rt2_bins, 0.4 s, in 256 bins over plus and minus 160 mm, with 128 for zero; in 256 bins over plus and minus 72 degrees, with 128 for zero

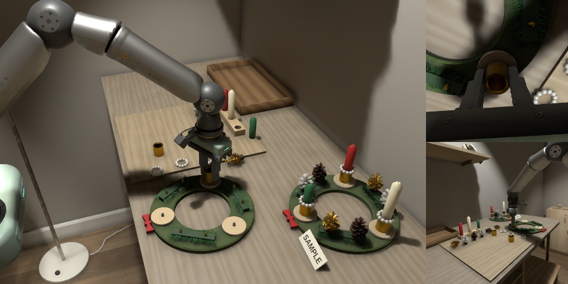R 623 -34 933, -1 0 -100, -47 88 1, 29. Camera 387 -767 1572, 26 78 -57, 94 -33 -1

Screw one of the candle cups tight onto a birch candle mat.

0 128 128 128 127 128 59 197
